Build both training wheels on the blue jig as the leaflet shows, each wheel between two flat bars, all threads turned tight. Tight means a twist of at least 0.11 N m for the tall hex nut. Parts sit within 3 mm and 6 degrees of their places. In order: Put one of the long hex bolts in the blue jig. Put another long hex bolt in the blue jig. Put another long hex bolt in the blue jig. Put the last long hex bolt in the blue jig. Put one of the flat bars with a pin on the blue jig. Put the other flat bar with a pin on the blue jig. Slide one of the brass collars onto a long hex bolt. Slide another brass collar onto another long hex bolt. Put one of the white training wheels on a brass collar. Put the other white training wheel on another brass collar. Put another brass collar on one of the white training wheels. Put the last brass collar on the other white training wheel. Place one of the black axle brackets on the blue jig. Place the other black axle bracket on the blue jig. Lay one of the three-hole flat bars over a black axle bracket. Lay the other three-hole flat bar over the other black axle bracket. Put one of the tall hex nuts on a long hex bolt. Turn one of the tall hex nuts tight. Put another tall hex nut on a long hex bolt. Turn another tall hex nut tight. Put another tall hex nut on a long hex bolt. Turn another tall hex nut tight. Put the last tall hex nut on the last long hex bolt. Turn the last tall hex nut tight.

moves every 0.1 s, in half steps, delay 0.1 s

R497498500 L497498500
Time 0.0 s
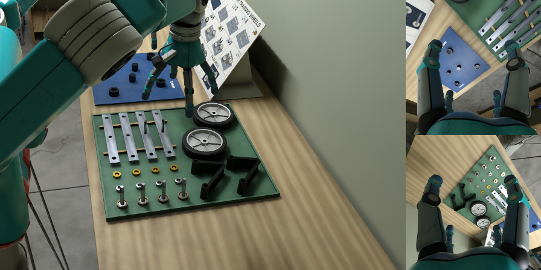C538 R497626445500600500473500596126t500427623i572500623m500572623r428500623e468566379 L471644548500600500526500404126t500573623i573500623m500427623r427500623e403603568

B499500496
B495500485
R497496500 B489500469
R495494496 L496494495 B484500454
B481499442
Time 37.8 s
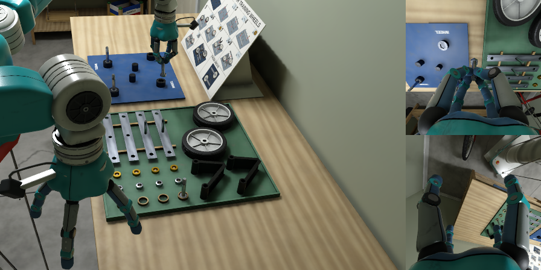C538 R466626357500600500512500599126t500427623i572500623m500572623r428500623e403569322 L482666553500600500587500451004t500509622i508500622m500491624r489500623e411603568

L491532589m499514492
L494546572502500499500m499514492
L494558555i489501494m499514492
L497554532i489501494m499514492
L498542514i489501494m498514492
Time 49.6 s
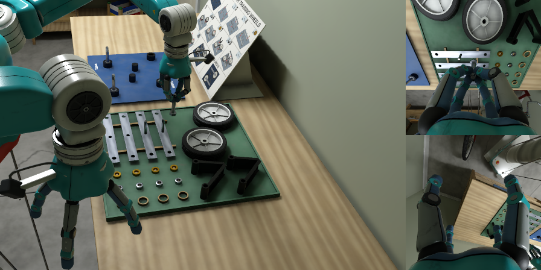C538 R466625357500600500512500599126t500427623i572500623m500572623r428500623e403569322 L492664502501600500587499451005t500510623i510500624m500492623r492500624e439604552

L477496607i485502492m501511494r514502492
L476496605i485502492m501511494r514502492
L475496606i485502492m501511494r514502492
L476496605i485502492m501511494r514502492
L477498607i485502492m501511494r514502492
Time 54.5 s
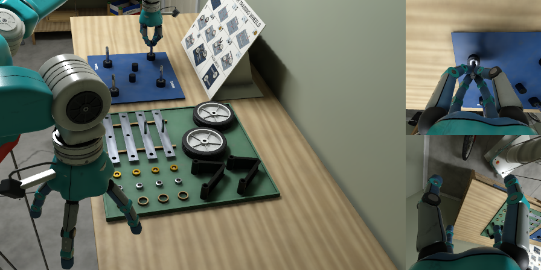C538 R466626357500600500512500599126t500427623i572500623m500572623r428500623e403569322 L467687621502600503587500450008t500511623i512500624m500490623r491500624e418615568

Lt500509500i509500499m500491500r489500499
Lt500507500i507500500m500491500
hold
Lt500502500
Li501500500
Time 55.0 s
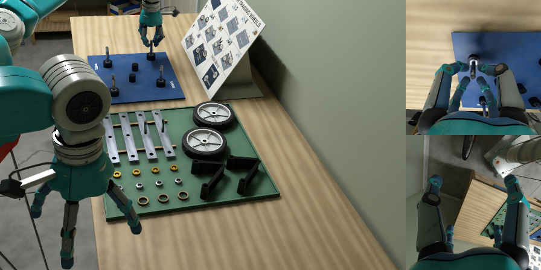C538 R466626357500600500512500599126t500427623i572500623m500572623r428500623e403569322 L467687621502600503587500450025t500520623i520500623m500481623r481500623e418615568

hold
hold
L499478498
L501458492t500501500i501500500m500499500r499500500
L505450466
L509454438
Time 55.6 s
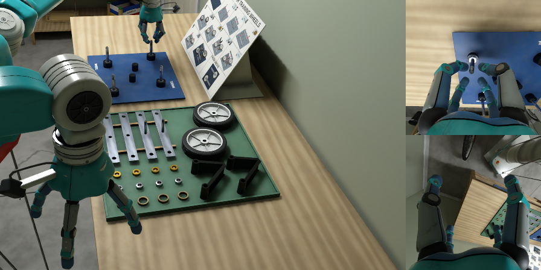C538 R466626357500600500512500599126t500427623i572500623m500572623r428500623e403569322 L467682619502600503587500450028t500521623i521500623m500479623r479500623e416613569

L514464415
L516478401498500501500
L518488394
L518494394
L517498392497500500500
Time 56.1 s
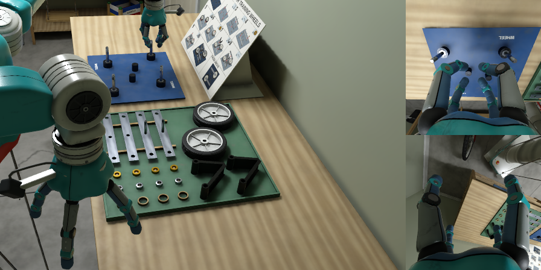C538 R466625357500600500512500599126t500427623i572500623m500572623r428500623e403569322 L472676595502600503586500450030t500522623i521500623m500479623r478500623e405605570

L517498392
L519498391
L519498391498498501500
L517498392497498502500
L517498392
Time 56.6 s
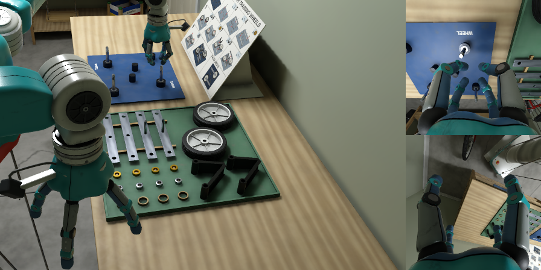C538 R466626357500600500512500599126t500427623i572500623m500572623r428500623e403569322 L476676565501600502587500450030t500522623i521500623m500479623r478500623e405604570

L518498394
L517498392
L517498392498500501500e548500484
L519498391
L520500393497500500500
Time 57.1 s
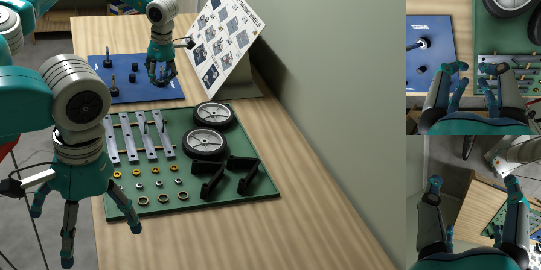C538 R466625357500600500512500599126t500427623i572500623m500572623r428500623e403569322 L481675537500600501587500450030t500522623i521500623m500479623r478500623e416605567

L517506395
L515514404
L512524416498500501500
L508532444
L502534473
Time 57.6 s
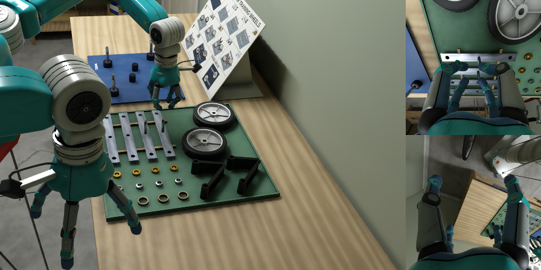C538 R466626357500600500512500599126t500427623i572500623m500572623r428500623e403569322 L486680511500600500587500450030t500522623i521500623m500479623r478500623e432608559

L498520491
L499504498
hold
hold
L498498501
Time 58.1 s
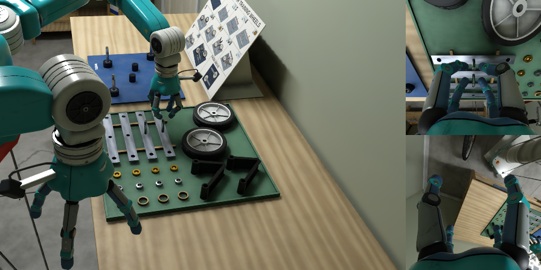C538 R466626357500600500512500599126t500427623i572500623m500572623r428500623e403569322 L486684509500600499587500450030t500522623i521500623m500479623r478500623e435610557

hold
hold
L497510500
L496524501
L496530501
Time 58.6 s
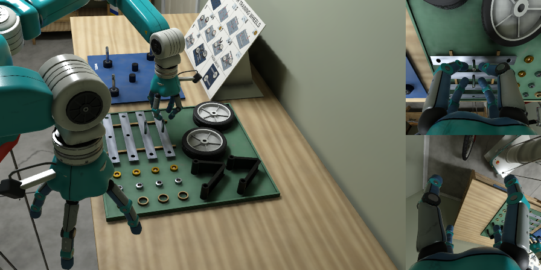C538 R466626357500600500512500599126t500427623i572500623m500572623r428500623e403569322 L486686509500600499587500450030t500522623i521500623m500479623r478500623e435610557

L497526500
L498522501
L498516501e505500496
L500508500
L499500498
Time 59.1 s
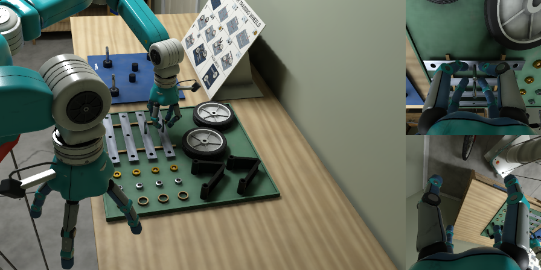C538 R466625357500600500512500599126t500427623i572500623m500572623r428500623e403569322 L486692509500600499587500451030t500522623i521500623m500479623r478500623e437613557

L497498500
Lt500496500i496500500m500504500r504500500
Lt500495500i495500500r505500500
Li495500500m500505500
Lt500495500i494500500m500505500r505500500
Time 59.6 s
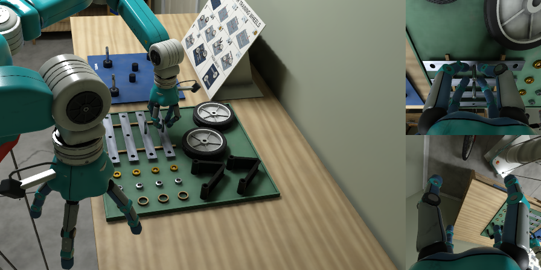C538 R466626357500600500512500599126t500427623i572500623m500572623r428500623e403568322 L486692509500600499587500451023t500518623i518500623m500481623r481500623e437612556

Lt500495500i495500500m500505500r505500500
Lt500495500i494500500m500505500r505500500
Lt500495500i494500500m500505500r505500500
Lt500495500i494500500m500505500r505500500
Lt500495500i494500500m500505500r505500500
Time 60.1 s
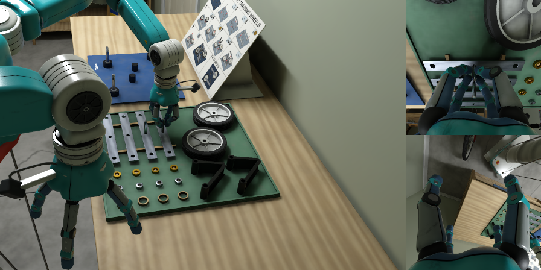C538 R466626357500600500512500599126t500427623i572500623m500572623r428500623e403568322 L486692509500600499587500451010t500511623i511500624m500488623r488500623e437612556

Lt500495500i494500500m500505500
Lt500501499i494500499m500506499r500500499
Lt500497498i494500497m500504498r506500497
Lt500492495i489500492m500510493r512500493
Lt500490495i488500491m500511492r515500492
Li488500492m500511493
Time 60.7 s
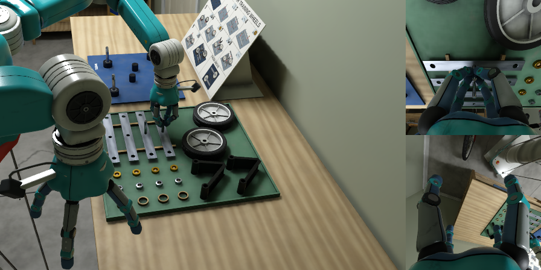C538 R466626357500600500512500599126t500427623i572500623m500572623r428500623e403568322 L486692509500600499587500451004t500509623i507500624m500492623r489500624e437612556

hold
hold
L500484500
L500468500
L497450500t500491495i487500493m499512493r515500492
L497436502
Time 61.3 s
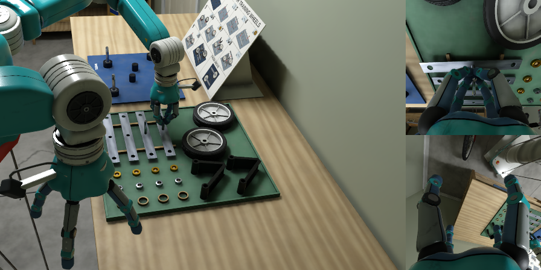C538 R466626357500600500512500599126t500427623i572500623m500572623r428500623e403568322 L486690509500600499587500450003t500508623i506500623m500492622r490500623e436611557

L498430507t500490494i486500491m499514492r517500490
L496430518t500489494i484500490m499515491r518500489
L492440546m499515491
L489454576m499515491
L485466596i484501490m499515491
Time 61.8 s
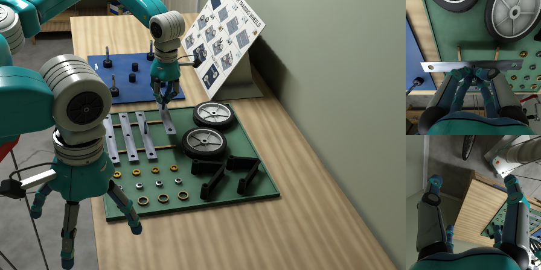C538 R466626356500600500512500599126t500427623i572500623m500572623r428500623e403568322 L485674514500600499587500450002t500508623i506500623m500492622r490500623e430606560

L483476605
L483484608
L483488608
L483492608
L484494609i484501490m499515491r518501489
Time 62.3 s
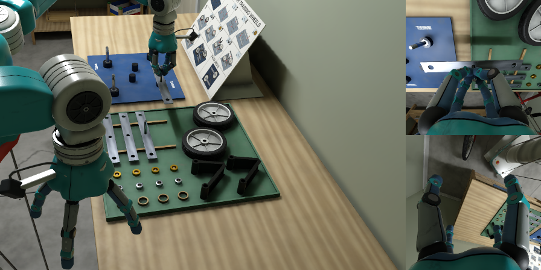C538 R466626357500600500512500599126t500427623i572500623m500572623r428500623e403568322 L481668541500600499587500450002t500508623i506500623m500492622r490500623e414604567

L484496609i484501490m499515491r518501489
L483496608i485501490m499515491r518501489
L483496608i485501490m499515491r518501489
L483496608i485501490m498515491r518501489
L485496606i485501490m498515491r518501489
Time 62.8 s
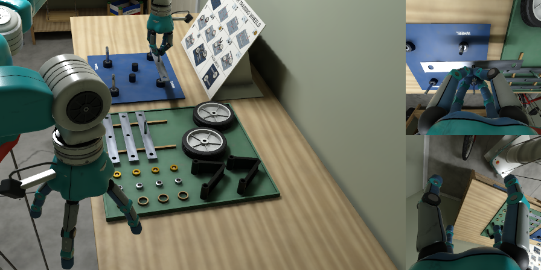C538 R466626357500600500512500599126t500427623i572500623m500572623r428500623e403568322 L477668571500600499587500451002t500508623i506500623m500492622r490500623e406603569

L483498605i485501490m498515491r518501489
L485504594i485501490m498515491r518501489
L487510577i485501490m498515491r518501489
L493520548i485501491m498515491r518501489
L496526521t499489493i485501491m498515491r518501489
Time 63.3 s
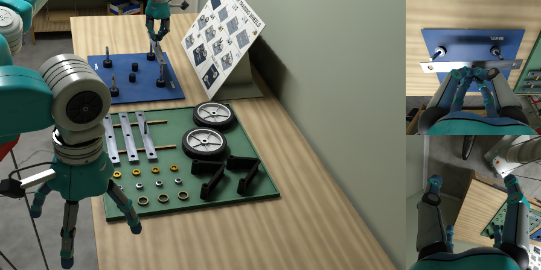C538 R466625357500600500512500599126t500427623i572500623m500572623r428500623e403568322 L474669596500600499587499450002t500508623i506500623m500492622r490500623e408605569

L499516506t499489493i485501491m498515491r518501489
L498502501i485501491m498515492r519501489
Li485501490m498515491r518501489
L497496500t499489494i485501491m498515491r518501489
Lt499489494i485501491m498515491r518501489
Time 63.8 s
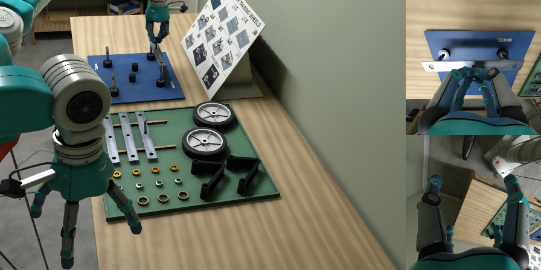C538 R466625357500600500512500599126t500427623i572500623m500572623r428500623e403568322 L474673599500600499587500450002t500508623i506500623m500492623r490500623e409606569

Lt499489494i485501491m498515491r518501489
Lt499489493i485501491m498515491r518501489
Lt499489493i485501491m498515491r518501489
Lt499489493i485501491m498515491r518501489
Lt499489494i485501491m498515491r518501489
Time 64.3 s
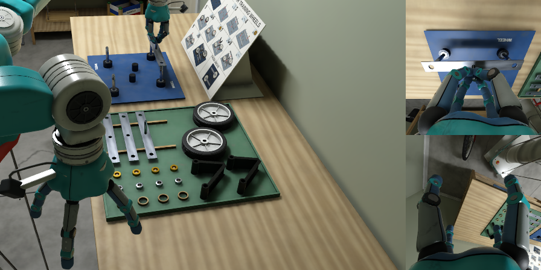C538 R466626357500600500512500599126t500427623i572500623m500572623r428500623e403568322 L473673599500600499587500450002t500508623i506500623m500492623r490500623e409606569

L500498500t499489494i485501491m497515491r518501489
L498502501496502498500t499489494i485501491m497515491r518501489
L498508501495502496500t499489493i485501491m497515491r518501489
L498510501496500498500t499489493i485501491m497515491r518501489
L498508501t499489493i485501491m497515491r518501489
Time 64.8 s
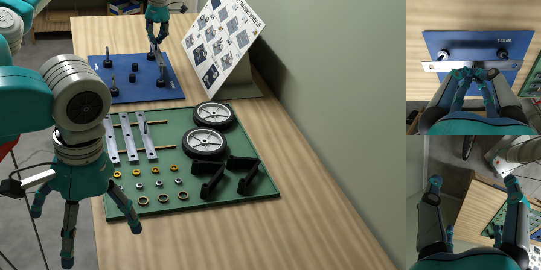C538 R466626357500600500512500599126t500427623i572500623m500572623r428500623e403568322 L474675599501600497586497450002t500508623i506500623m500492623r490500623e409606569

L498508501t499489494i485501491m497515491r518501489
L497506500t499489494i485501491m497515491r518501489
L499502498t499489494i485501491m497515491r518501489
Lt499489493i485501491m497515491r518501489
Lt499489493i485501491m497515491r519501489
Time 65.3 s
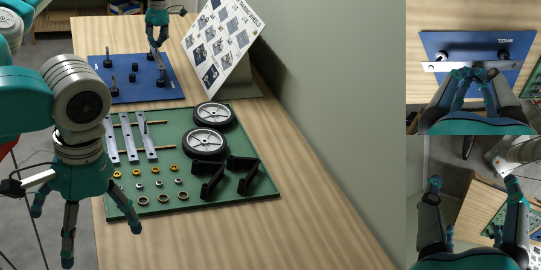C538 R466625357500600500512500599126t500427623i572500623m500572623r428500623e403568322 L474677599501600496587497450002t500508623i506500623m500492623r490500623e410607569

Lt499489493i485501491m497515491r519501489
Lt499489493i485501491m497515491r519501489
L498500501t499489493i486501491m497515491r519501489
L498512501t499489494i486501492m497515491r519501489
L497526500t499489494i486501492m497515491r519501489
L499532498t499489494i486501492m497515491r519501489
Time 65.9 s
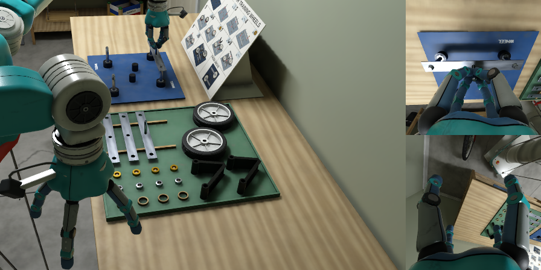C538 R466625357500600500512500599126t500427623i572500623m500572623r428500623e403568322 L474679599501600496587497450002t500508623i506500623m500492623r490500623e410607569

L500534500t499488493i485501491m497515491r519501488
L498532501t499488493i485501491m497515491r519501488
L497528500t499489493i485501491m497515491r519501488
L497520500t499489493i486501491m497515491r519501488
L498512501t499489493i486501491m497515491r519501488
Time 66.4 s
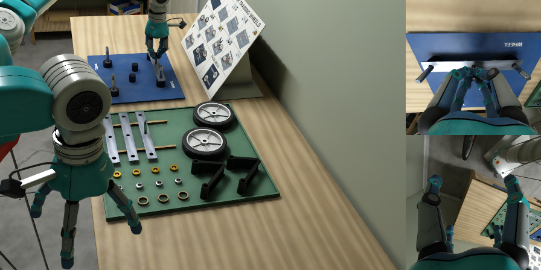C538 R466626357500600500512500599126t500427623i572500623m500572623r428500623e403568322 L474689599501600496587497450002t500508623i506500623m500492623r490500623e413610569

Lt499489493i486501491m497515491r519501488
Lt499489493i486501491m497515491r519501488
Lt499489493i486501491m497515491r519501488
Lt499489493i486501491m497515491r519501488
L499498498t499492496i491501495m498510495r513501493
Lt500498499i498500499m499502499r503500499
Lt500501500i501500500m500499500r499500500
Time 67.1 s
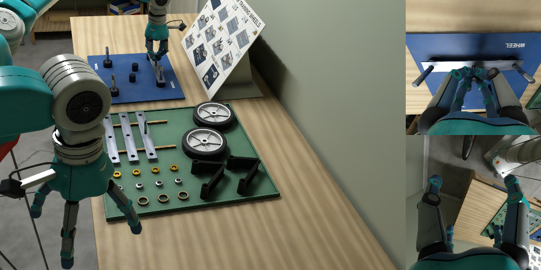C538 R466625357500600500512500599126t500427623i572500623m500572623r428500623e403568322 L474690599501600496587497450002t500508623i506500623m500492623r490500623e413611569

Lt500502500i502500500m500498500r498500500
L498498501t500503499i503500499m500497499r497500499
Lt500505500i507500500m500495500r495500500
Lt500511500i512500500m500489500r489500499
Lt500509501r492500500
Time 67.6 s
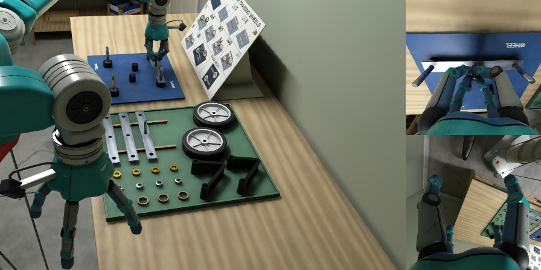C538 R466626357500600500512500599126t500427623i572500623m500572623r428500623e403568322 L474690599501600496587497450012t500513623i511500623m500488623r486500623e413611569

Lt500506500m500493500
hold
hold
hold
L499478498
L499458498
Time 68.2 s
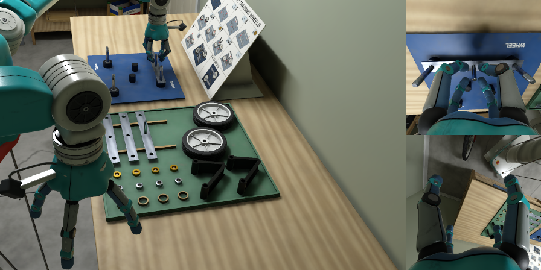C538 R466626357500600500512500599126t500427623i572500623m500572623r428500623e403568322 L474690599501600496587497450028t500520623i521500623m500479623r479500623e413611569

L499444486
L498444467t500501500i501500500m500499500r499500500
L499452438
L500466413
L499480398
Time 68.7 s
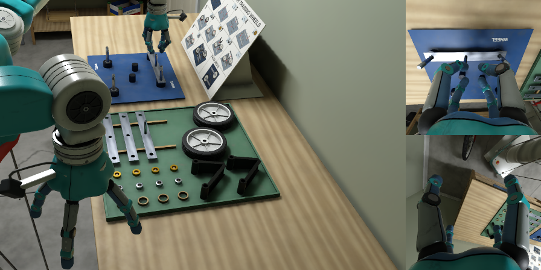C538 R466625357500600500512500599126t500427623i572500623m500572623r428500623e403568322 L474678592501600497587497450029t500521623i521500623m500479623r479500623e407606570

L499490396501500502500
L500494393
L500496393
L501498394502500499500
L501498394
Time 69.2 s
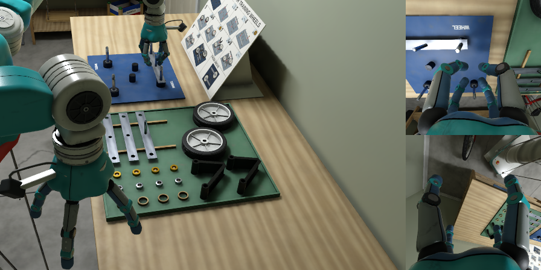C538 R466626357500600500512500599126t500427623i572500623m500572623r428500623e403568322 L474675564501600498587498450029t500521623i521500623m500479623r478500623e403603570

L498498394
L498498394501500502500
L500498393
L500498393e552512486
L500502393e558510481
